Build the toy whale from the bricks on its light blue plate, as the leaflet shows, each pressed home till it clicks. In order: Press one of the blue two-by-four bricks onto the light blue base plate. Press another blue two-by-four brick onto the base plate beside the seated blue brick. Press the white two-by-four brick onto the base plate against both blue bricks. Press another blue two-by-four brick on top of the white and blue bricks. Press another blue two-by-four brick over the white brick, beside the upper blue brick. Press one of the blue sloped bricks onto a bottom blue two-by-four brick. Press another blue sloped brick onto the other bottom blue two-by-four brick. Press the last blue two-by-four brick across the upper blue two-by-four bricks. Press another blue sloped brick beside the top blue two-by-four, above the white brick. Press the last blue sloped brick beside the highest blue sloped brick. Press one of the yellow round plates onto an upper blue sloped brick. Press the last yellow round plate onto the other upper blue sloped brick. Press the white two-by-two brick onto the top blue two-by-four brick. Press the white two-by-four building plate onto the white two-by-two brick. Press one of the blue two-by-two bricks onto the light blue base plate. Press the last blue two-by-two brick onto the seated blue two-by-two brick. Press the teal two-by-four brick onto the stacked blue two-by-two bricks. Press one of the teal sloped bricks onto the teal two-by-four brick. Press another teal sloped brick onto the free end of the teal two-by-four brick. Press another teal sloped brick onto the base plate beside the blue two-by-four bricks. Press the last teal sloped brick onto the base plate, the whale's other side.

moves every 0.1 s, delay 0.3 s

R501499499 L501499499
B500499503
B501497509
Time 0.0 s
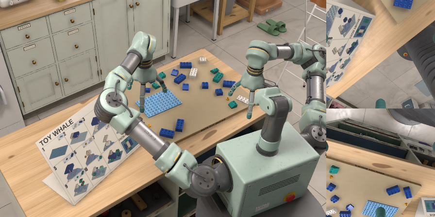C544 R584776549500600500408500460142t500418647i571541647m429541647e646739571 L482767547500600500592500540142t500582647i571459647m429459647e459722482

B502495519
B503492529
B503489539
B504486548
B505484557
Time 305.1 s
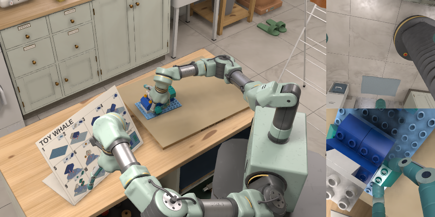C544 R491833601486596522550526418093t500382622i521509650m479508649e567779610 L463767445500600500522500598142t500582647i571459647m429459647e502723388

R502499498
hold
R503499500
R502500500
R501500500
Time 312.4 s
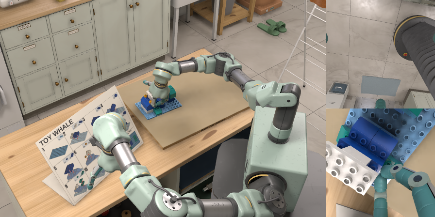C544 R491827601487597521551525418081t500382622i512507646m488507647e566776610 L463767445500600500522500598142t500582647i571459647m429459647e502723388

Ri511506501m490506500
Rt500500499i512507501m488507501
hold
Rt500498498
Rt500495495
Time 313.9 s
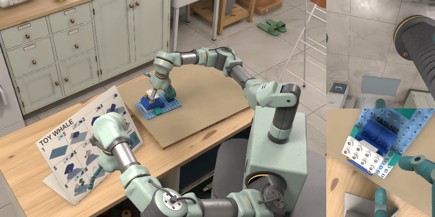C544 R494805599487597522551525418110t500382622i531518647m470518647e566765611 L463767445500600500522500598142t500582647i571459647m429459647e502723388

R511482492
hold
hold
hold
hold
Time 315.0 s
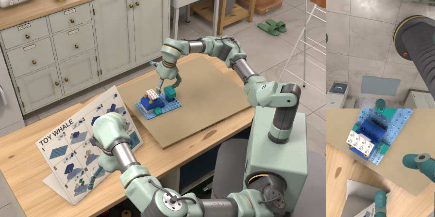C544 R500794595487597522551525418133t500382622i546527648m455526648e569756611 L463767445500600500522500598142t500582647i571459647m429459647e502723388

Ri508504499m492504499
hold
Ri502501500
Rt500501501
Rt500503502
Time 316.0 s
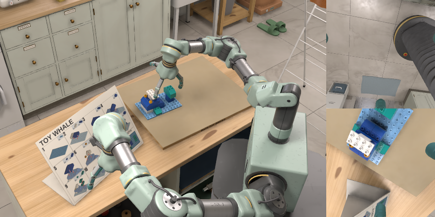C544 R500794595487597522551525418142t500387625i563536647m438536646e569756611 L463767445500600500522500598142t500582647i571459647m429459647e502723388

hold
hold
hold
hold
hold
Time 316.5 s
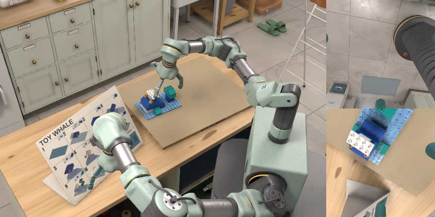C544 R500794595487597522551525418142t500388626i563536647m438536646e569756611 L463767445500600500522500598142t500582647i571459647m429459647e502723388

done
